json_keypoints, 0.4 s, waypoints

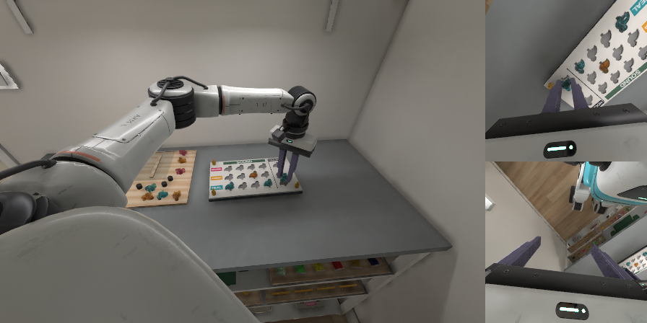R 292 -231 383, 0 0 -100, 0 100 0, 128. L 562 262 57, -1 0 -100, -17 99 0, 23. Base. Head 43 39. Camera 133 58 486, 57 53 -63, 68 -73 0
{"right": {"points": [292.2, -231.3, 503.1, 292.3, -305.4, 383.2, 292.5, -157.4, 383.1]}, "left": {"points": [562.2, 261.7, 176.6, 558.1, 282.8, 56.6, 565.2, 240.4, 56.6]}, "base": [0.0, 0.0, 0.000], "head": [0.750, 0.681]}

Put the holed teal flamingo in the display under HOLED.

{"right": {"points": [292.4, -230.9, 502.9, 292.4, -304.8, 382.9, 292.6, -156.8, 382.9]}, "left": {"points": [563.2, 260.0, 174.6, 561.3, 269.9, 54.6, 564.6, 250.1, 54.6]}, "base": [-0.1, 0.1, 0.000]}
